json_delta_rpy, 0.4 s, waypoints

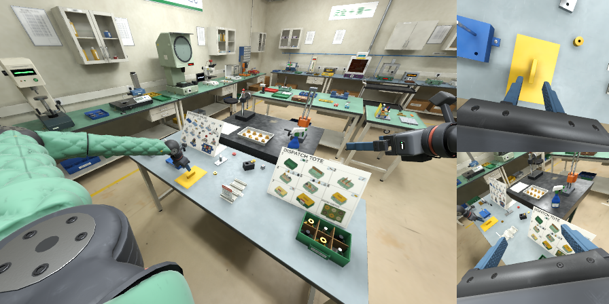R 673 -60 526, 56 63 -54, 76 -65 4, 110. L 591 712 102, 33 0 -95, 0 -100 0, 40. Base. Camera 133 56 757, 67 47 -57, 57 -82 0

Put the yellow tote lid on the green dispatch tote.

{"right": {"position": {"x": -0.1, "y": 0.0, "z": 0.0}, "rotation": {"roll": 0.1, "pitch": -0.1, "yaw": 0.0}}, "left": {"position": {"x": 24.6, "y": 0.2, "z": -74.1}, "rotation": {"roll": -0.2, "pitch": 0.1, "yaw": 0.0}}}
